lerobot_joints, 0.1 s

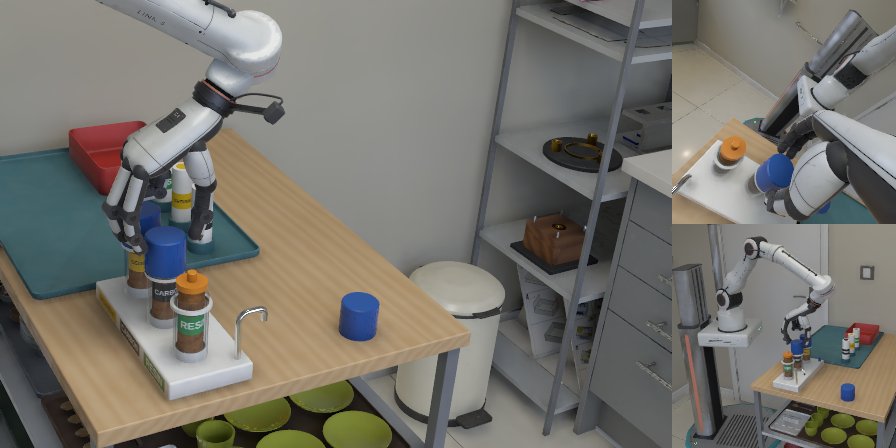R joints 26 34 83 -48 122 131, 481 -251 179, 1 -2 -100, -95 30 -1, 67, tips 22 22 177, 34 110 178, 9 110 178, -14 57 94, -30 55 85. Torso joints 556. Base. Camera -385 -1318 915, 67 58 -46, 68 -73 8
{"j1.pos": 25.7, "j2.pos": 34.0, "j3.pos": 83.4, "j4.pos": -47.7, "j5.pos": 121.9, "j6.pos": 130.9, "grip.pos": 49, "thumb_x.pos": 21.9, "thumb_y.pos": 22.2, "thumb_z.pos": 176.7, "index_x.pos": 33.6, "index_y.pos": 110.0, "index_z.pos": 178.2, "middle_x.pos": 9.2, "middle_y.pos": 110.4, "middle_z.pos": 178.0, "ring_x.pos": -13.9, "ring_y.pos": 57.2, "ring_z.pos": 93.5, "little_x.pos": -30.0, "little_y.pos": 55.2, "little_z.pos": 84.8, "t1.pos": 555.5, "forward.pos": 0.0, "left.pos": 0.0, "turn_left.pos": 0.0}

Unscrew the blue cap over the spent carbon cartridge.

{"j1.pos": 31.5, "j2.pos": 35.5, "j3.pos": 81.2, "j4.pos": -35.8, "j5.pos": 123.1, "j6.pos": 147.7, "grip.pos": 49, "thumb_x.pos": 22.0, "thumb_y.pos": 21.5, "thumb_z.pos": 176.6, "index_x.pos": 33.6, "index_y.pos": 109.9, "index_z.pos": 178.2, "middle_x.pos": 9.2, "middle_y.pos": 110.3, "middle_z.pos": 178.0, "ring_x.pos": -13.9, "ring_y.pos": 57.3, "ring_z.pos": 93.5, "little_x.pos": -29.7, "little_y.pos": 55.3, "little_z.pos": 85.0, "t1.pos": 555.5, "forward.pos": 0.1, "left.pos": 0.0, "turn_left.pos": 0.0}
